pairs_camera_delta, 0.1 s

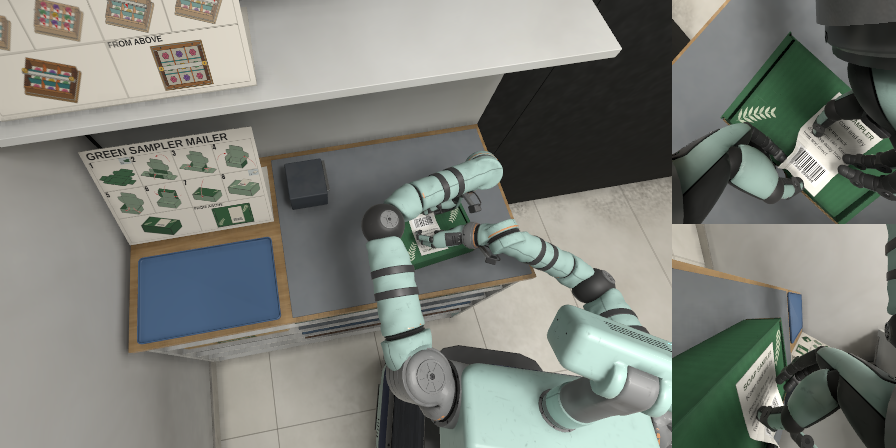R 251 25 1033, -26 -23 94, -95 25 -20, 33, tips 18 16 104, 18 62 106, 3 63 105. L 252 -30 1049, -81 42 42, -50 -11 -86, 9, tips 13 -25 104, 12 -57 105, 5 -36 62. Base. Camera 1060, 0 -38 -93

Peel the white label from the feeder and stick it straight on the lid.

R: position x=+1 y=+4 z=+9 rotation rx=+0.0 ry=-0.2 rz=+0.1 grip=+1 thumb thumb_x=-4 thumb_y=+0 thumb_z=+0 index index_x=+0 index_y=+0 index_z=+0 middle middle_x=+0 middle_y=+0 middle_z=+0 | L: position x=+0 y=+1 z=+0 rotation rx=-0.1 ry=+0.0 rz=+0.0 grip=-2 thumb thumb_x=+0 thumb_y=+0 thumb_z=+0 index index_x=+0 index_y=+4 index_z=+0 middle middle_x=+0 middle_y=+0 middle_z=+0 | base forward=+0 left=+0 turn_left=+0.0
